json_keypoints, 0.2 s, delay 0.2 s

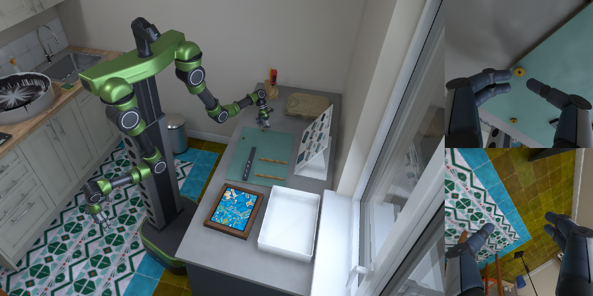R 43 -495 77, 32 -13 -94, 95 0 32, 84, tips 0 -51 146, 12 50 147, -12 50 147. L 263 691 40, 0 0 -100, 92 -39 0, 22, tips 0 20 129, 12 -19 131, -12 -19 131. Base. Camera 1147 -840 1443, -47 57 -67, 79 61 -3
{"right": {"points": [5.1, -479.2, 189.5, -6.0, -494.8, 60.2, 92.5, -494.3, 93.4], "thumb": [0.0, -50.9, 145.7], "index": [11.5, 50.2, 147.0], "middle": [-11.5, 50.1, 147.0]}, "left": {"points": [262.5, 691.3, 159.6, 282.2, 682.8, 39.7, 243.7, 699.0, 39.5], "thumb": [0.0, 20.0, 129.3], "index": [11.5, -18.8, 130.8], "middle": [-11.5, -18.8, 130.9]}, "base": [0.0, 0.0, 0.000]}

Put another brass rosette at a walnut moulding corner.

{"right": {"points": [5.1, -479.0, 189.6, -6.1, -494.7, 60.2, 92.7, -494.2, 93.6], "thumb": [0.0, -50.5, 145.8], "index": [11.5, 50.5, 147.0], "middle": [-11.5, 49.8, 146.8]}, "left": {"points": [263.8, 689.9, 131.4, 282.9, 682.6, 11.3, 244.3, 698.5, 11.4], "thumb": [0.0, 20.1, 129.3], "index": [11.5, -19.0, 130.7], "middle": [-11.5, -18.6, 130.8]}, "base": [0.0, 0.1, 0.000]}
